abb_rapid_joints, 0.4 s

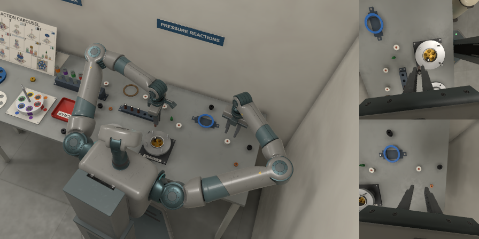R joints 120 55 -105 110 -70 94 -124, 537 -320 201, -1 0 -100, -4 -100 0, 36. L joints 111 24 -90 124 110 -87 18, 431 45 174, 0 1 -100, -99 -14 -1, 14. Torso joints 584. Base. Camera -421 -423 1623, 52 21 -83, 46 -89 6
T_ROB_R: MoveAbsJ [120.2,54.8,-105.0,109.9,-70.4,93.7,-124.4], vmax, fine, tool0;
T_ROB_R: g_MoveTo 36.1;
T_ROB_L: MoveAbsJ [110.7,23.6,-89.9,123.6,110.0,-86.9,17.6], vmax, fine, tool0;
T_ROB_L: g_MoveTo 13.6;
Set_torso [584.1];
Set_base [0.0,0.0,0.0];

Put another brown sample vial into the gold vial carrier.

T_ROB_R: MoveAbsJ [120.2,54.7,-104.9,110.0,-70.4,93.7,-124.3], vmax, fine, tool0;
T_ROB_L: MoveAbsJ [110.0,13.8,-90.0,125.8,108.5,-82.7,29.1], vmax, fine, tool0;
T_ROB_L: g_MoveTo 7.7;
Set_base [0.0,0.1,0.0];
